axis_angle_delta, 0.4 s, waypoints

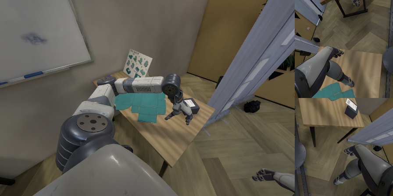R 420 -196 960, -18 -19 -97, 68 69 -26, 96, tips 15 -12 123, 21 106 124, 4 106 125, -13 107 122, -28 104 102. L 428 189 972, -16 12 -98, -68 71 20, 96, tips 15 12 123, 21 -106 124, 4 -106 125, -13 -107 122, -28 -104 102. Base. Head 49 42. Camera 105 63 1414, 49 56 -67, 75 -66 0

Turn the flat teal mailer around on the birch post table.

right position: 0.0 0.0 0.0; thumb: 0.0 0.0 0.0; index: 0.0 0.0 0.0; ring: 0.0 0.0 0.0; little: 0.0 0.0 0.0
left position: -0.6 0.4 -0.9; rotation: 0.93 0.33 0.17 3.0
